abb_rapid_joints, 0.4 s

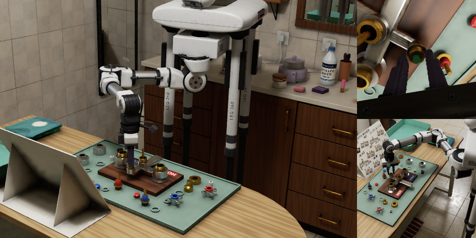R joints 60 93 -88 104 -86 92 -75, 731 -67 99, 0 0 -100, 87 48 0, 26. Torso joints 608. Base. Camera 2271 661 935, -88 -31 -36, -35 94 3
MoveAbsJ [60.1,93.3,-87.5,104.3,-86.0,91.6,-74.6], vmax, fine, tool0;
g_MoveTo 26.1;
Set_torso [607.8];
Set_base [0.0,0.0,0.0];

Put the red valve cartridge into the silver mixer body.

MoveAbsJ [58.6,94.9,-85.8,100.5,-84.2,93.2,-76.7], vmax, fine, tool0;
g_MoveTo 36.1;
